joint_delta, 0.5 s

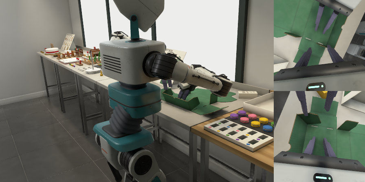R joints 64 15 -78 88 73 -62 -22, 461 112 20, 6 54 -84, 100 -2 6, 35. L joints 108 55 -114 112 101 -67 -8, 434 208 89, 4 -19 -98, -87 -48 6, 71. Torso joints 350. Base. Camera -600 -1045 582, 51 81 -30, 83 -55 -6

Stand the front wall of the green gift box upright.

R494495491494492502503501 L478435502424487490494499 T499 B500500500
